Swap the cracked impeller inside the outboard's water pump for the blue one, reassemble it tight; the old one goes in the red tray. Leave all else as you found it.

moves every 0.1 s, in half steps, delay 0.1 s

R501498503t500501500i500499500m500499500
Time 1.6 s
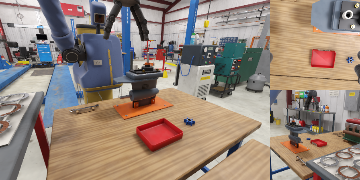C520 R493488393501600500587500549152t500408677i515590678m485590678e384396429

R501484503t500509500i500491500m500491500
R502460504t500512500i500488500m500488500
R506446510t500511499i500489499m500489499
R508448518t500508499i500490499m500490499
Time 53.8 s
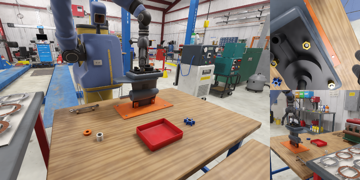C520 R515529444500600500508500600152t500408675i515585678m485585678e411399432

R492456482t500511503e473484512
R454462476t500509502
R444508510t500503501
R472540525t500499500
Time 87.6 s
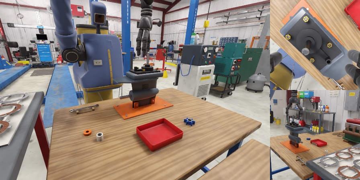C520 R516503436500600500468500405119t500427677i515569678m485569678e403390443

R513452517500550500500t500506500i500488500m500488500
R518472524500564500500t500508500i500488500m500488500
R519488527499570502500t500509500i500488500m500488500
R520494530499572502500t500509500i500488500m500488500
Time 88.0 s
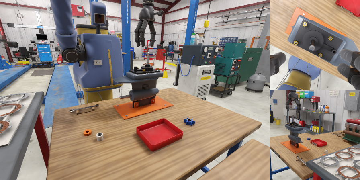C520 R519494439500600500435500424096t500435677i515554678m485554678e403389445

R519502531499572502500t500509500i500488500m500488500
R518504529498572499500t500509500i500488500m500488500
R517508526498570499500t500509500i500488500m500488500e524520477
R516508525500570500500t500511500i500488500m500488500
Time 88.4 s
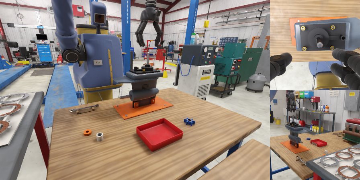C520 R523494445500600500406500466071t500446677i515540678m485540678e408393440

R516512525500572500500t500512500i500488500m500488500
R517514523500572500500t500512500i500488500m500488500e527522476
R515518522499572502500t500512500i500488500m500488500e526516487
R514518524499572502500t500513500i500494500m500495500e528518484
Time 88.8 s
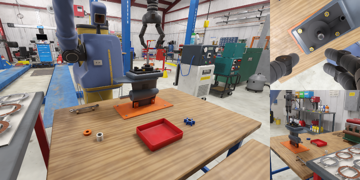C520 R526497449500600500402500517042t500460677i515525678m485525678e413397436

R512524523500572500500t500513500i500494500m500494500e527528472
R512530519500570500500t500513500
R509544512500562500500t500502499i500498499m500498499
R506556510500548500500t500504499i500495499m500495499
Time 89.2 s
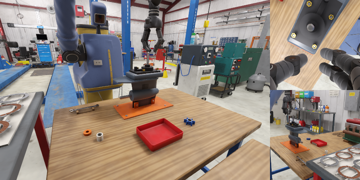C520 R528503453500600500423500564020t500476677i515518678m485518678e418402431

R502570505500528500500t500501500i500499500m500499500
R500572504t500506499i500497499m500497499
R500558504t500508498i500496499m500496499
R500538504t500499500i500501500m500501500
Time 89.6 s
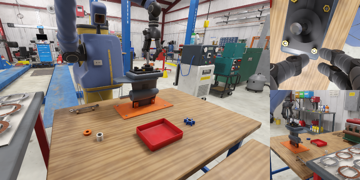C520 R529519453500600500435500576011t500481676i515515677m485515677e424412421

R501518503t500501500i500499500m500499500
Rt500499501i500503501m500503501
Rt500501501
hold
R501500503
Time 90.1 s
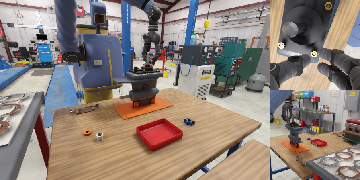C520 R529521453500600500435500576013t500481676i515516678m485517678e424413420

R500514500497496501500e504502500
R499528497497494501500i500501500e507508495
R501530498e509512489
R502522501500498500500e507514488
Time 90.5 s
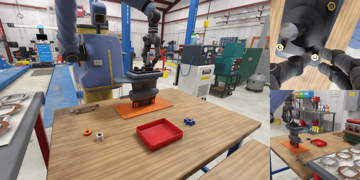C520 R528525453500600499433500574013t500481677i515517678m485517678e425414420

R501512503e504508493
hold
R501498503
hold
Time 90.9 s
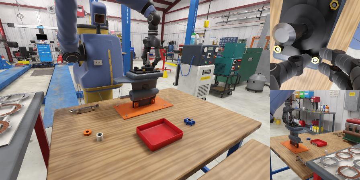C520 R529528453500600499432500574013t500481677i515517678m485517678e426415419

Rt500504500i500496500m500496500
R502498501t500505500i500495500
R503498499t500505500m500495500
Rt500505500i500495500m500495500
Rt500499500i500495500m500495500
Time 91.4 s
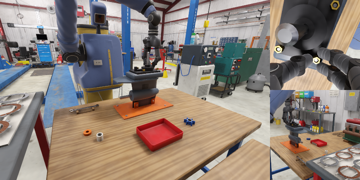C520 R529528452500600499432500574004t500486677i515513678m485512678e426415419

Ri500495500m500495500
Rt500502499i500499499m500499499
Rt500507498i500499499m500499499
R501496503i500500499m500500499
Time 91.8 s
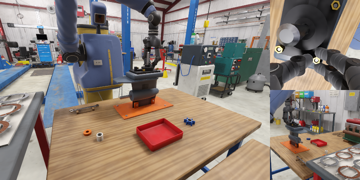C520 R529528452500600499432500574001t500486677i515509678m485509678e426415419

R501492503
R500484504t500504499i500498499m500498499
R500478504
R500470504t500503499
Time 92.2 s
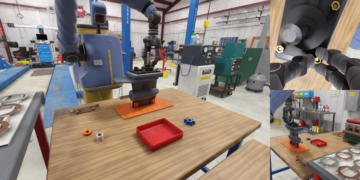C520 R529526452500600499432500574000t500488676i515510678m485510678e425414419

R501466503i500497499
R501476503502500501500
hold
R502498501500500500500
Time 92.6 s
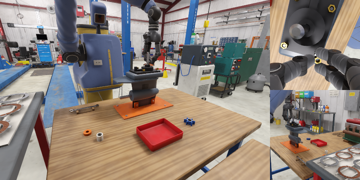C520 R529521452500600500432500574000t500488676i515510678m485510678e424412421

hold
R501494503
R500474504
R501450503
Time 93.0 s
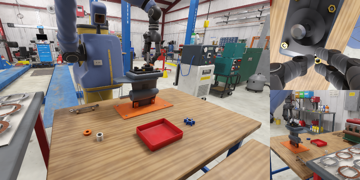C520 R529520452500600500432500574000t500488676i515510678m485510678e423412421

R501420503e479464534
R498404499e475456544
R491404488e466450548
R483422470e459448553
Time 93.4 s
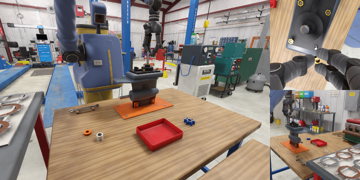C520 R529506452500600500432500574000t500488676i515510678m485510678e420405427

R472448445e452462532
R462474425e451484502
R455504413e453504473
R453526409e455514461
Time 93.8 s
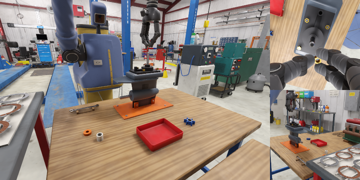C520 R522494439500600500432500574000t500488676i515510678m485510678e407398431

R453540413e458520456
R453546416e461524455
R454554419e462528453
R458558421e467530453
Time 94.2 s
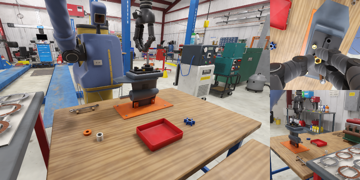C520 R513502422500600500432500574000t500488676i515510678m485510678e400401424

R458562424e470536448
R459564426e470546439
R461570427e472548440
R462572430e474546449
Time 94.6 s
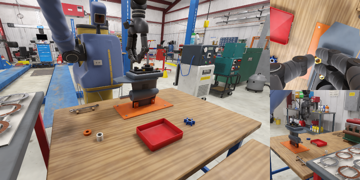C520 R503517403500600500432500574000t500488676i515510678m485510678e392411411

R462574433e476542454
R463576435e479544456
R467580437e481544457
R467584440e483548456
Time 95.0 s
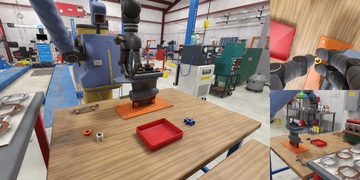C520 R496531390500600500432500574000t500488676i515510678m485510678e388418404

R470586444e485550457
R472590448e488554456
R476592454498500499500
R478596462e492570449
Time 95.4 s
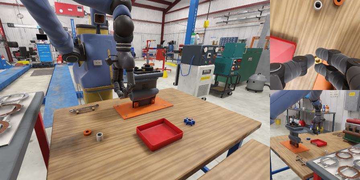C520 R489550377500600500432500574000t500488676i515510678m485510678e386428395

R484602475
R490604485
R497596494e504584452
R500584500e502584455
